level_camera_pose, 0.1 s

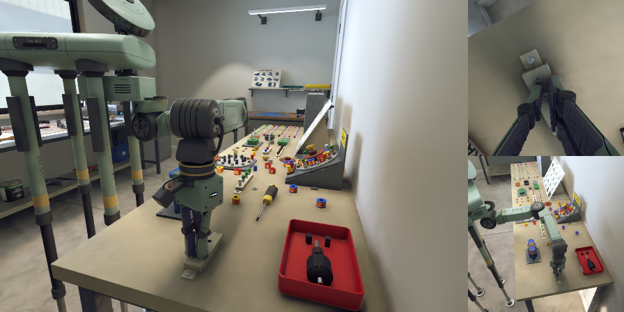R -65 299 434, 0 100 0, -74 0 67, 8. Base. Camera 331, 0 26 97, 100 -1 0
R484575358500600500426500567008 B500500500

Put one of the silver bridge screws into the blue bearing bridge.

R484574358500600500426500567005
